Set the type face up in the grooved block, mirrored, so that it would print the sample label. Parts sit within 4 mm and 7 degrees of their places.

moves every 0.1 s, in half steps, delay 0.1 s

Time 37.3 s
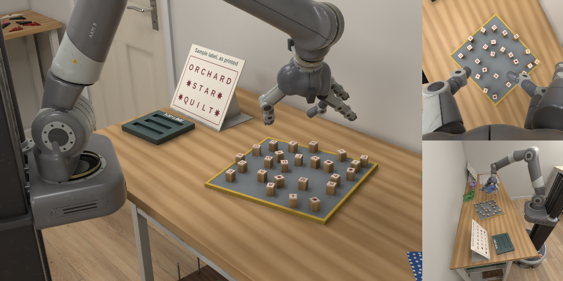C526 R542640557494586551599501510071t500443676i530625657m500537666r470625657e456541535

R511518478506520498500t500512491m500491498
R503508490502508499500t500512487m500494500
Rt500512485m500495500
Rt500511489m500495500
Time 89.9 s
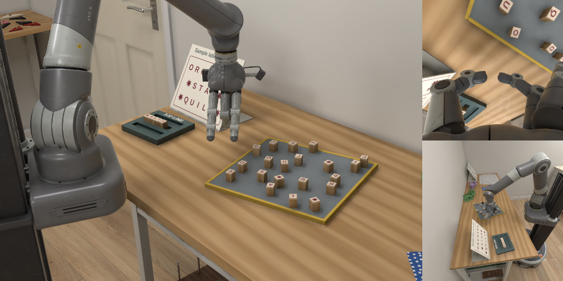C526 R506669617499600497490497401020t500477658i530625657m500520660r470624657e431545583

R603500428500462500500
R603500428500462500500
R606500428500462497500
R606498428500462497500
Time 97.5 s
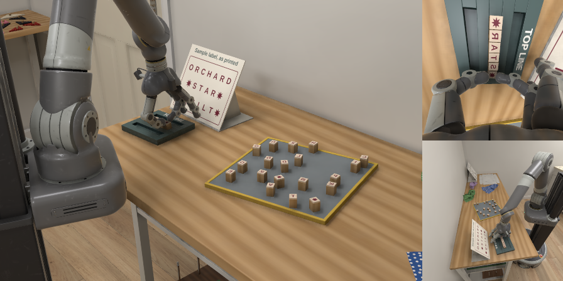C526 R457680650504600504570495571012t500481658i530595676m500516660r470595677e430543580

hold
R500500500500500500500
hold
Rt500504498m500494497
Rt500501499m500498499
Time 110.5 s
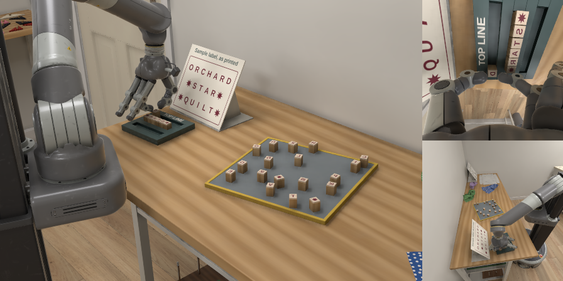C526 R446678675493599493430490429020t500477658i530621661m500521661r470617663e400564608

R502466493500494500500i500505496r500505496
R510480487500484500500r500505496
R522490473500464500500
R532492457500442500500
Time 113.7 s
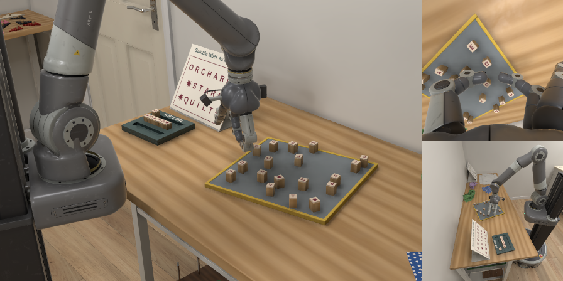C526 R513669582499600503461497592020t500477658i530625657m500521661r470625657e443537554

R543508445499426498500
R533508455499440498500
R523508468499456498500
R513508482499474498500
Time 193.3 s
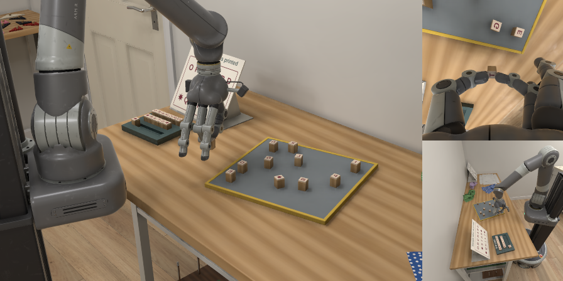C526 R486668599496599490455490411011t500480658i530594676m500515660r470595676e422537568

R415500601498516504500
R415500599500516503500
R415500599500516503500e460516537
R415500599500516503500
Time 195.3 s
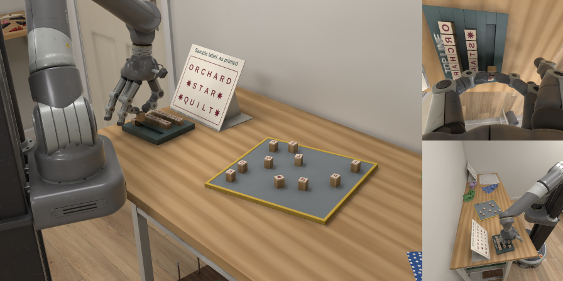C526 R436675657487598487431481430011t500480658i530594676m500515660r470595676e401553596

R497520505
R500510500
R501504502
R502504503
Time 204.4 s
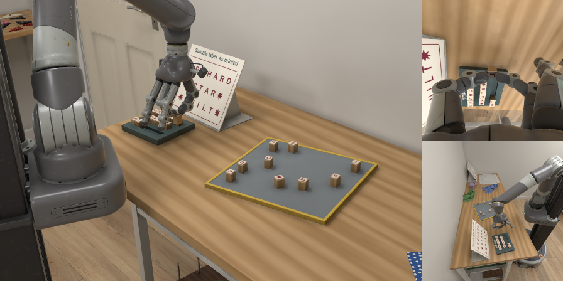C526 R463668638492599490436487424011t500480658i530594677m500515660r470598675e409547588

R403506557498510504500
R424508546498508504500
R448510531500506503500
R471512518
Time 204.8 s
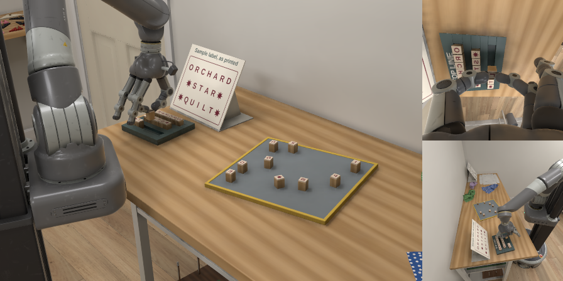C526 R444670650490599488431484429011t500480658i530594677m500515660r470598675e401550591

R487512506
hold
R502502499
hold
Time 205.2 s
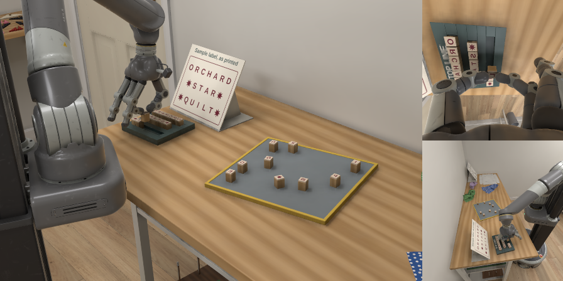C526 R441672651489599489431484430011t500480658i530594677m500515660r470598675e399551592

hold
R493514511497500505500
R485528520493500508500
R488530514494500505500
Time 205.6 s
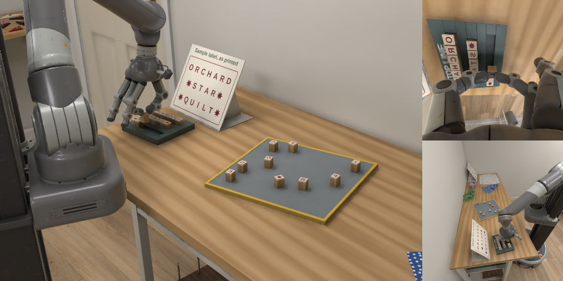C526 R440675654486598486431480430011t500480658i530594677m500515660r470598675e399554597

R495520504
R500510500
R502506503
R502502503
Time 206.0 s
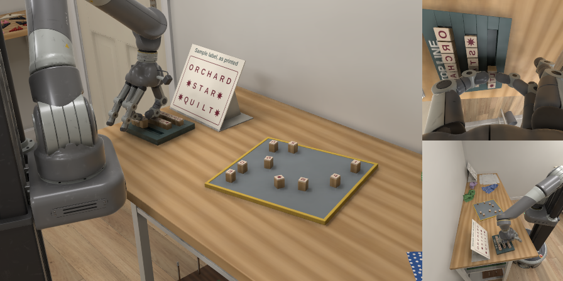C526 R439678654485598485431479430011t500480658i530594677m500515660r470598675e399556599

R503500500503500498500
R499504498509500493500e478492485
R495506497514500486500
R492508493516500482500
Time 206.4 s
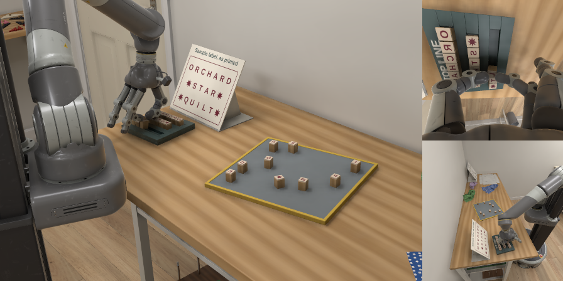C526 R439679655491599491430487429011t500481658i530594677m500515660r470598675e396555596

R492510493516500485500
hold
R499502498
R500502500499500498500
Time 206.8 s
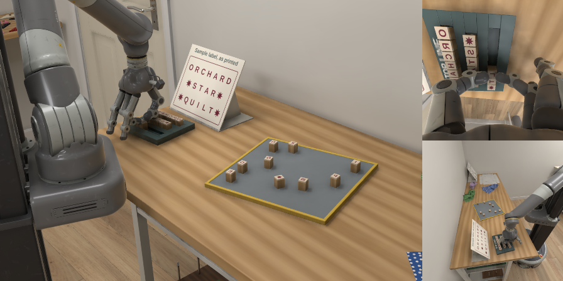C526 R438680654498600498430497429011t500481658i530594677m500516660r470598675e392552592

hold
R500502500500500500500
Rt500503499m500493497r500499500
Rt500501500m500497499r500499500
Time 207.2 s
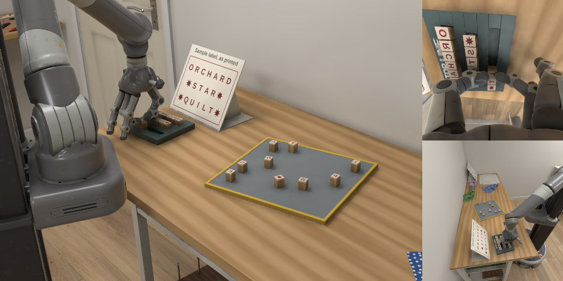C526 R438680654498600498430497429011t500481658i530594677m500516660r470597676e392552592

Rt500499500m500501500r500501500
Rt500498500m500502500r500501500
Rt500496500m500504500
Rt500496500m500504500
Rt500496500
R500500500t500496501
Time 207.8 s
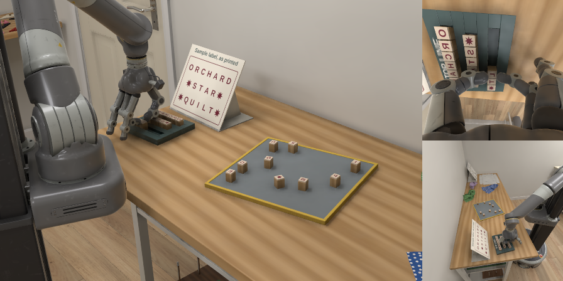C526 R438680654498600498430497429017t500479657i530594677m500519660r470598675e392552592

R500498500t500496501
R500488500
R500476500
R500464500t500501501i500513493m500501500r500511494
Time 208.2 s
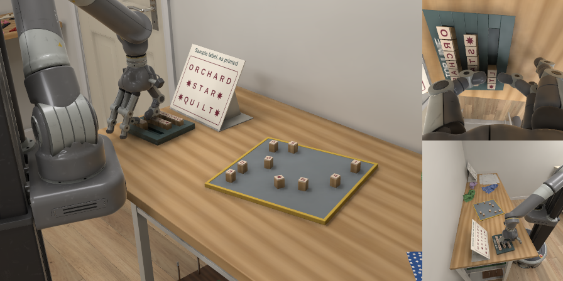C526 R438678654498600498430497429021t500475658i530594677m500520660r470598675e392551590

R503460498t500502500i500517491r500518488
R514470492i500520487r500518488
R530484483i500516489r500515489
R557492469i500513490r500510492
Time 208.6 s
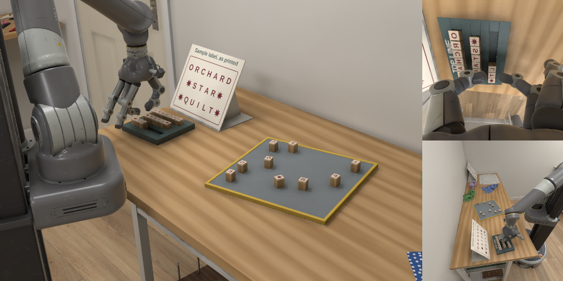C526 R442671652498600498430497429021t500477658i530615664m500521661r470618663e394548586

R583492457500498500500r500506495
R602490444i500505496
R609490441498498501500r500504496
R611494440r500502498
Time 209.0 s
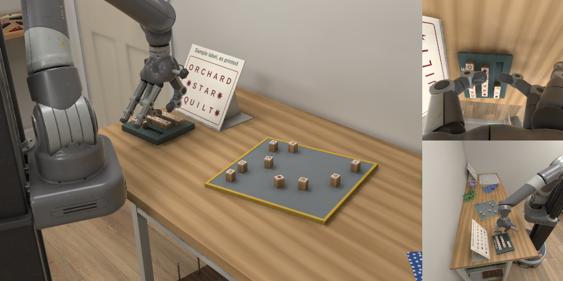C526 R462669640498600498431497428021t500477658i530625657m500521661r470623658e404546586

R612498441r500502498
R611498440499498498500r500503497
R611498440
R611500440
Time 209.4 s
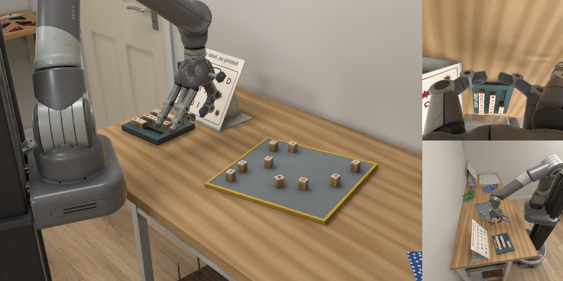C526 R484669629497600497432496427021t500477658i530625657m500521661r470622659e413546587

R612500441500498500500
R612500441
R613500440
R611500440500498497500
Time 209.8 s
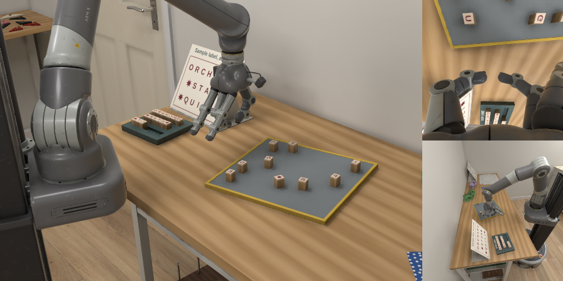C526 R512669614497600497433496426021t500477658i530625657m500521661r470622659e432550591

R611500440
R611500440
R612500441500498500500
R611500440
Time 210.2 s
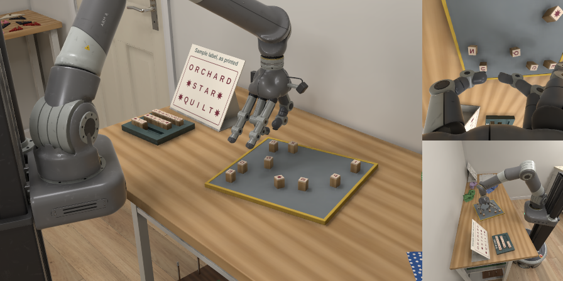C526 R534669602497600497434496425021t500477658i530625657m500521661r470622659e446555592

R611500440
R611500440500500497500
R610502443500498497500
R606506443
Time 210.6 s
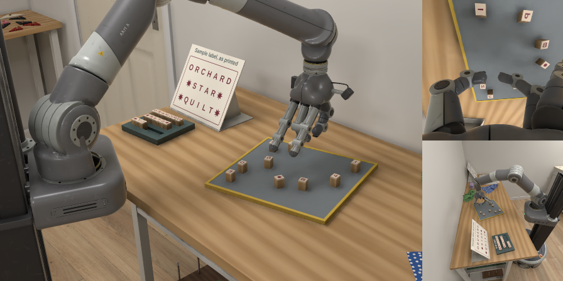C526 R558669588496600496435495425021t500477658i530625657m500521661r470622659e466565590

R597508448502498499500
R576510460
R553510473
R528510488
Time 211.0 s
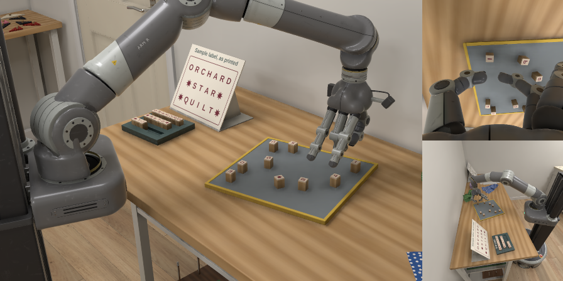C526 R578671577496600496436495424021t500477658i530625657m500521661r470622659e483577582

R513508494
R504504499
R500500500
hold
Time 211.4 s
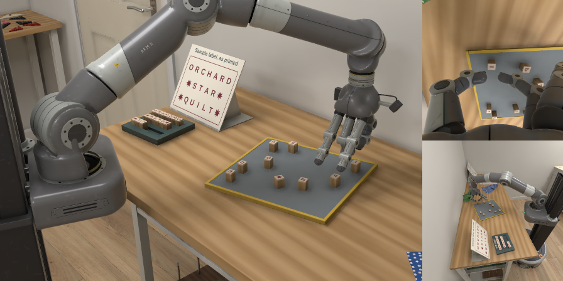C526 R580673576497600497436495424021t500477658i530625657m500521661r470622659e487580581

hold
R503518498500498500500
R505536496500496500500
R503538498
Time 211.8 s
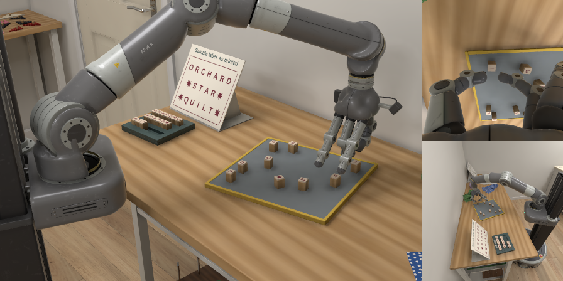C526 R581675576497600497436496423021t500477658i530625657m500521661r470622659e487581581

R502526499
R500512500
R500506500t500504500m500495499r500503498
Rt500505500
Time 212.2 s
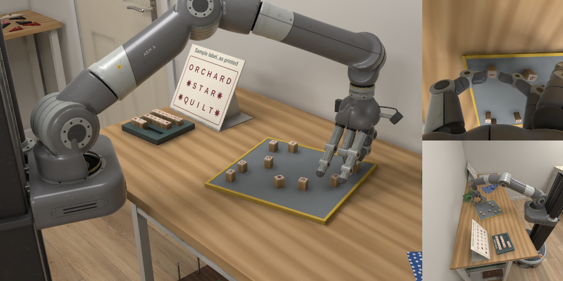C526 R581680576497600497437496423019t500477658i530625657m500520660r470623659e488583581

Rm500495499
R500500500t500504500m500495500
Rt500503500m500495500
Rt500499499m500498499
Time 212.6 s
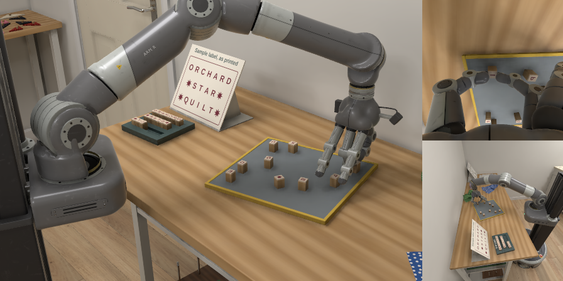C526 R581680576497600497437496423011t500481658i530625657m500516661r470624657e488583581

Rt500501498i500497502m500496497r500496504
Rt500503497i500493506m500493495r500493506
Ri500493506r500493506
R500490500t500505498i500492506m500493497r500492506
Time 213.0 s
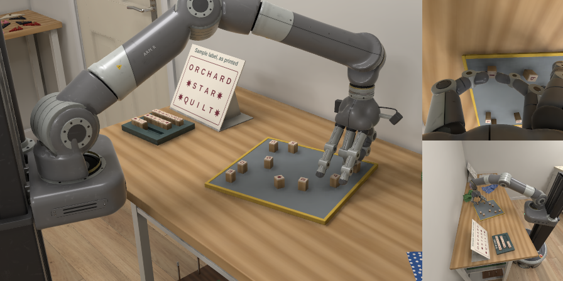C526 R581681576497600497437496423011t500480658i530620661m500515660r470620661e488583581

R500478500i500492506r500492506
R500462500i500492506r500492506
R497454500i500492505r500492505
R487464506i500492505m500492496r500492505
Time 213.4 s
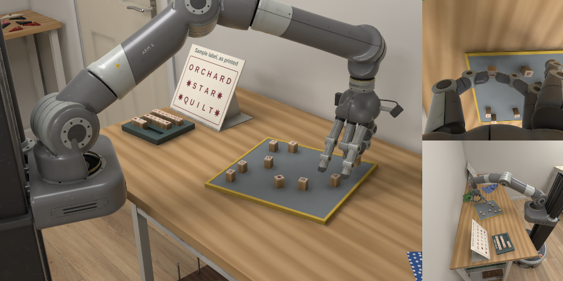C526 R581673576497600497437496423011t500481658i530610669m500515660r470610669e487580580

R470480517i500493504r500492504
R439488533498500501500i500493504r500492504
R412488547497502502500
R394488557i500495502r500493503
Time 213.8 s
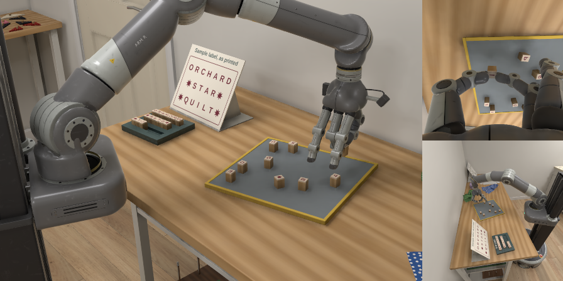C526 R568670582497600496436495423011t500480658i530601674m500515660r470600674e476571586

R385492561497502502500
R382496561495502504500i500497501
R381498562495502504500i500496501
R381498562495504504500
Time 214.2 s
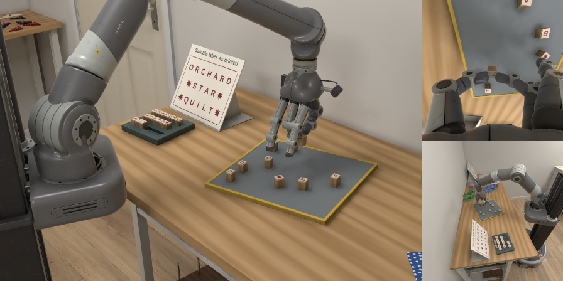C526 R543669596496600495435493424011t500480658i530596675m500515660r470595676e455560592

R381500562
R382500561498502504500
R382500561497502505500
R382500561
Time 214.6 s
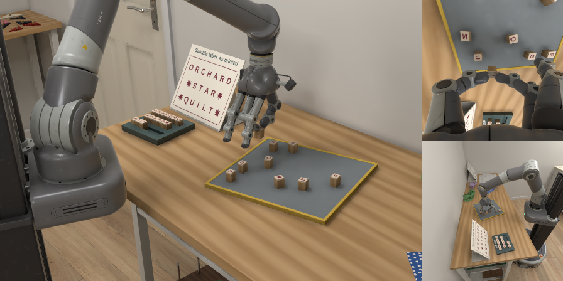C526 R520668608495600493434492426011t500480658i530594676m500515660r470595676e441554593

R382500564497502502500
R383500562497504502500
R382500561497502505500
R382500561497502505500
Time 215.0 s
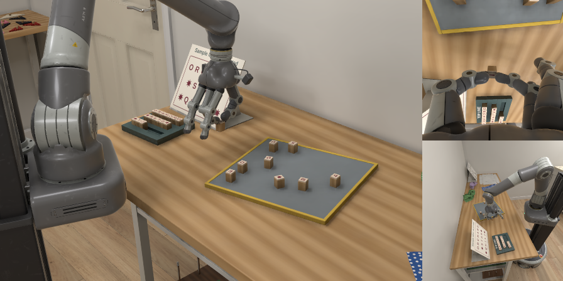C526 R490669624493599491432489427011t500480658i530594676m500515660r470595676e420549591

R384500560498502504500
R382500561498502504500
R385500561
R391504559498502504500
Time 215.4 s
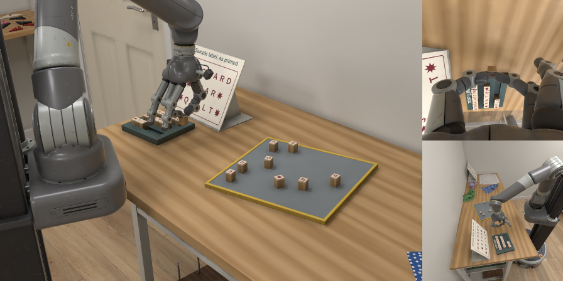C526 R467668636491599490431486428011t500480658i530594676m500515660r470595676e411548590

R399508553
R420510541500502503500
R446510528
R471512515
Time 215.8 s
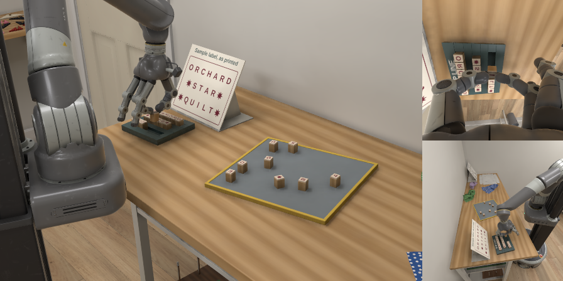C526 R447670647490599489430485430011t500480658i530594676m500515660r470595676e401549590

R488512507
R497506502
hold
hold
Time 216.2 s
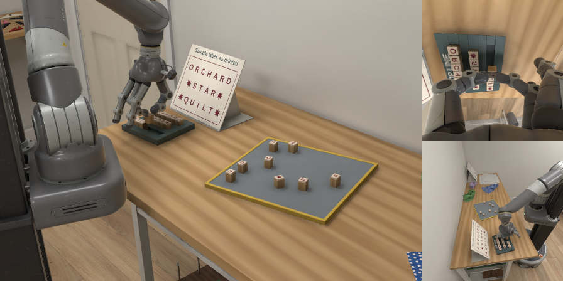C526 R445672648489599489431485430011t500480658i530594676m500515660r470595676e399550592

hold
R492514509497500502500
R485528517494500505500
R490530516
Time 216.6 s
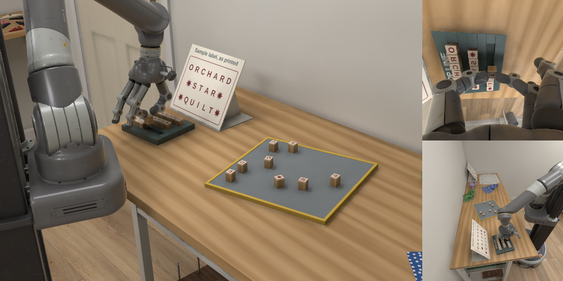C526 R443674650488598488431482430011t500480658i530594676m500515660r470595676e399551593

R495520507
R500510500
R501504502
R502502503
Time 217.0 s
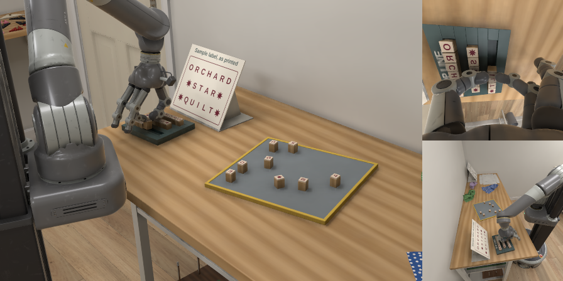C526 R443678651487598486431481430011t500480658i530594676m500515660r470595676e399555598

R501502502503500498500
R499506498509500493500
R496508495514500486500
R492508493517500483500
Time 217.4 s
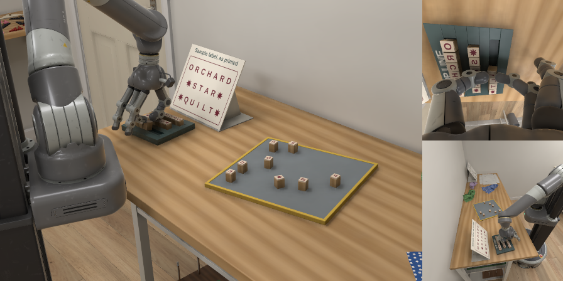C526 R443679651491599491430487429011t500480658i530594676m500515659r470595676e398554596

R492510493516500485500m500493498
R496506495508500491500
R499502498
hold
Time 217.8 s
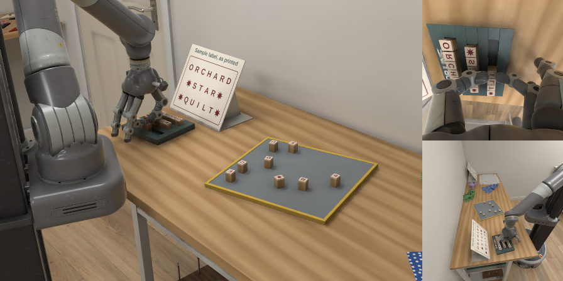C526 R442680651500600500430499429011t500480658i530594676m500515660r470595676e393551590

hold
Rt500504498m500495497
Rt500501499m500498499
Rt500499500m500501500
Rt500497500m500502500
Rt500496500m500504500
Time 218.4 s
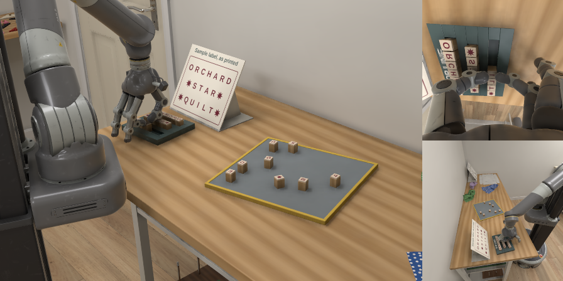C526 R442680651500600500430499429011t500480658i530594676m500515660r470595676e393551590

Rt500495500m500504500
Ri500504498m500504500r500504498
hold
R500498500t500497501
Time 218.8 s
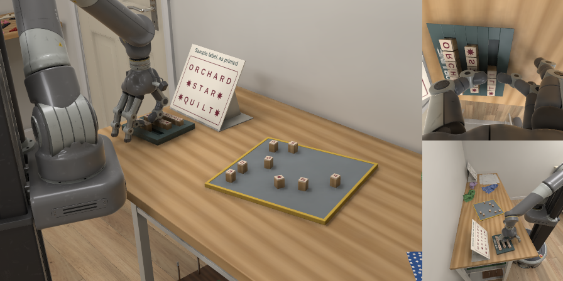C526 R442680651500600500430499429020t500477657i530596675m500520660r470597675e393551590

R500488500
R500476500
R500464500t500501500i500511495r500511494
R502460499500498500500t500502500i500514492r500519489
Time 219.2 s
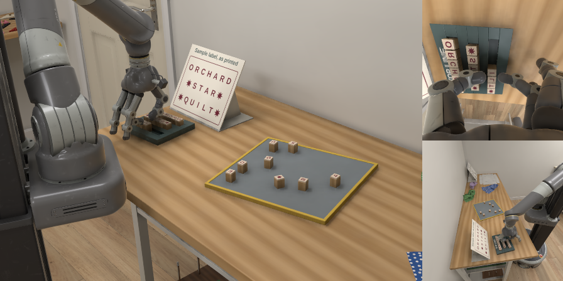C526 R442677651500600500430499429023t500475658i530598674m500521660r470599674e393549587

R512470496500490500500i500519488r500519488
R524482488498476501500t500502500i500516489r500513490
R545490479498454501500i500512491r500508493
R566490473500434500500i500507495r500505495
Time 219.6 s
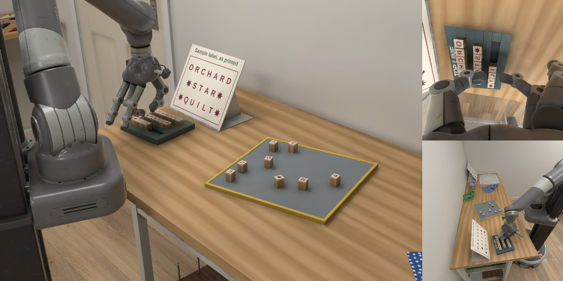C526 R444671649499600499437499423021t500476658i530618663m500521660r470619662e396546584

R578490466500424500500r500504497
R581492463498418501500
R582496462497416500500
R584498464499416498500
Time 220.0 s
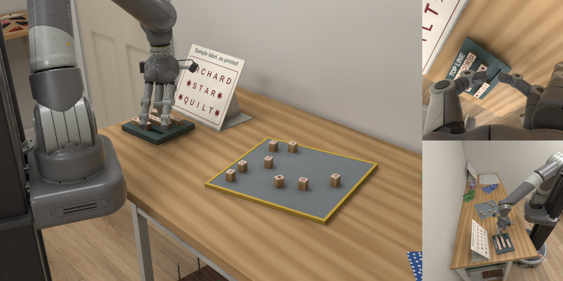C526 R463669641500600498497498400020t500477658i530624657m500521660r470625656e412542581

R582498465500416500500
R579500465500418500500
R579500465499420498500
R578500463499420498500
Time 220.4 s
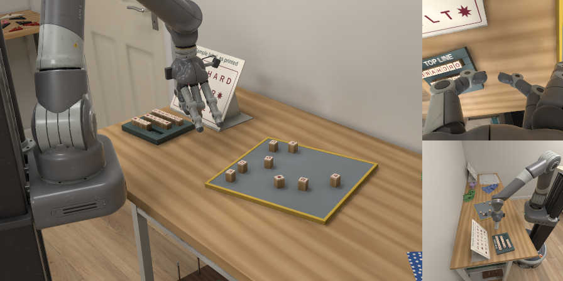C526 R481669633501600498558498419020t500477658i530624657m500521660r470625657e423542579

R578500463500420500500
R579498465500420500500
R579498465500420497500e541504493
R578500466500420497500e541506493
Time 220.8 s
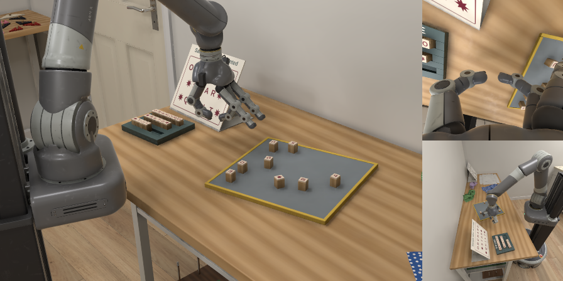C526 R496669626502600499592498461020t500477658i530624657m500521660r470625657e431542578

R575500466500422500500e545508492
R577500464500424500500
R575500466500424497500
R575502466500422497500
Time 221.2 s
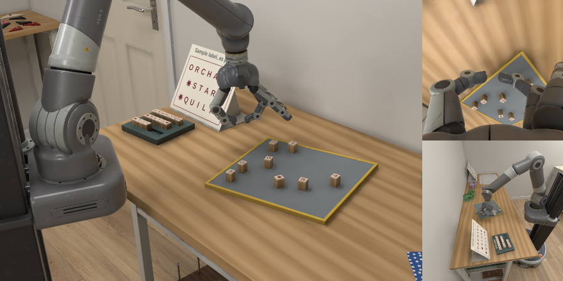C526 R516669617503600501596497528020t500477658i530624657m500521660r470625657e444544575

R578506466502422499500
R569508471502434499500
R548510477502450499500
R527510486502468499500
